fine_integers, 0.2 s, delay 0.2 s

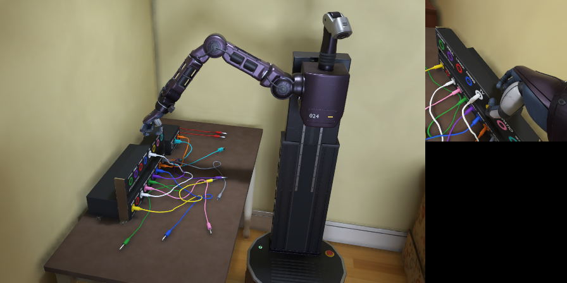R 148 -689 244, 12 7 -99, 24 -97 -4, 14, tips 14 20 91, 14 58 91, 5 37 62, -9 34 56, -18 33 50. Base. Camera 1622 -267 1054, -87 -10 -48, -12 99 1
14848,-68891,24388,-30542,-3723,-1943,1449,1395,2037,9090,1410,5814,9142,507,3678,6225,-850,3351,5569,-1786,3277,5042,0,0,0

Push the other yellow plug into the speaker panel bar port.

14753,-56250,14768,-21454,-19608,-438,1494,1452,1998,9171,1358,5848,9140,514,3675,6205,-856,3346,5574,-1742,3286,5059,14,-4,-1
